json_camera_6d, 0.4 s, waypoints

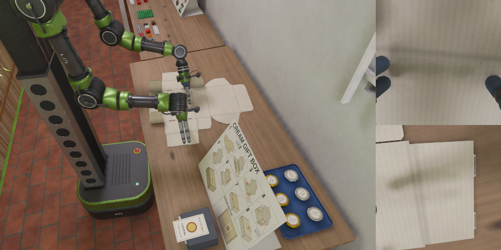R -14 18 1323, 14 70 70, 10 70 -71, 126, tips 0 -75 145, 12 74 147, -12 74 147. L 2 -169 1525, 15 65 74, 11 74 -67, 99, tips 0 59 145, 12 -57 147, -12 -58 147. Base. Camera 1052, -4 -67 -74
{"right": {"position": [-0.014, 0.018, 1.323], "rotation": [0.984, -0.174, -0.027, 0.103, 0.696, -0.710], "gripper": 0.126, "thumb": [0.000, -0.075, 0.145], "index": [0.012, 0.074, 0.147], "middle": [-0.012, 0.074, 0.147]}, "left": {"position": [0.002, -0.169, 1.525], "rotation": [0.983, -0.182, -0.040, 0.110, 0.737, -0.667], "gripper": 0.099, "thumb": [0.000, 0.059, 0.145], "index": [0.012, -0.057, 0.147], "middle": [-0.012, -0.058, 0.147]}, "base": [0.000, 0.000, 0.000]}

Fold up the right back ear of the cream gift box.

{"right": {"position": [0.078, 0.045, 1.304], "rotation": [0.961, -0.262, -0.091, 0.093, 0.613, -0.785], "gripper": 0.126, "thumb": [0.000, -0.076, 0.145], "index": [0.012, 0.074, 0.147], "middle": [-0.012, 0.074, 0.147]}, "left": {"position": [0.059, -0.163, 1.543], "rotation": [0.974, -0.213, -0.078, 0.109, 0.741, -0.663], "gripper": 0.100, "thumb": [0.000, 0.059, 0.145], "index": [0.012, -0.058, 0.147], "middle": [-0.012, -0.058, 0.146]}, "base": [0.000, 0.000, 0.000]}
